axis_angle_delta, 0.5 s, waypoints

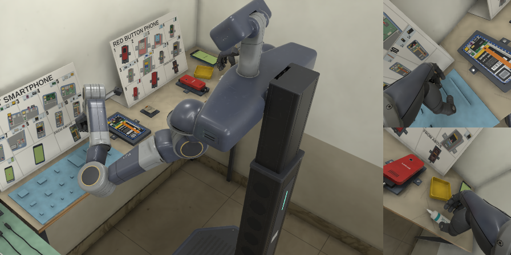R 419 -529 47, 0 0 -100, 100 0 0, 34, tips 15 22 125, 21 71 125, 4 71 126, -13 72 122, -27 74 109. L 512 206 70, -25 5 -97, -95 17 26, 28, tips 16 -17 107, 16 -77 108, 6 -43 74, -10 -40 66, -22 -40 59. Base. Camera -434 918 1078, 45 -62 -64, -79 -61 4

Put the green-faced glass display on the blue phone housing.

right position: 0.0 -0.1 0.6; rotation: 0.63 0.15 -0.76 0.1; gripper: 6.3; thumb: 0.0 -2.0 0.2; index: 0.1 2.2 0.2; middle: 0.1 1.7 0.2; ring: 0.1 -1.9 -1.4; little: 0.3 -1.5 -0.4
left position: 0.0 0.0 0.0; rotation: -1.00 0.08 0.02 0.1; gripper: 2.8; thumb: 0.0 0.1 0.0; index: 0.0 -0.1 0.0; middle: 0.0 0.0 0.0; ring: 0.0 0.0 0.0; little: 0.1 0.0 0.0
base: 0.0 0.0 0.0
